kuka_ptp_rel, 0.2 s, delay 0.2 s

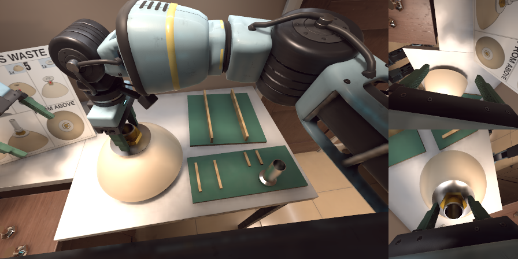R joints 125 -9 -93 75 -80 88 1, 448 131 153, 0 1 -100, -99 14 0, 67. L joints 102 70 -67 97 106 -92 110, 481 374 149, -3 -37 -93, 99 -13 2, 110. Torso joints 412. Base. Head -6 52. Camera 186 -8 481, 62 -6 -78, -10 -99 0

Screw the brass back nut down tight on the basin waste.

R: PTP_REL {A1 -0.81, A2 0.08, A3 1.04, A4 0.05, A5 -1.05, A6 0.80, A7 -22.78}
